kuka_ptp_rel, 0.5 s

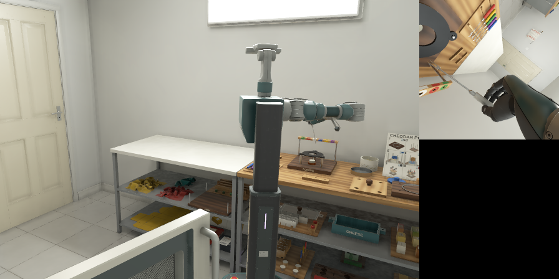R joints 74 83 -83 81 -18 41 -4, 616 -444 1140, 99 2 -15, -7 94 -33, 11, tips 15 33 125, 21 60 126, 4 59 125, -13 57 122, -27 55 110. Torso joints 787. Base. Camera -1559 289 1523, 97 -1 -23, -1 -100 1

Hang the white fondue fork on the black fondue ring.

PTP_REL {A1 3.61, A2 -9.52, A3 -0.03, A4 -18.23, A5 16.60, A6 -5.49, A7 0.90}
GRIP(0.0)
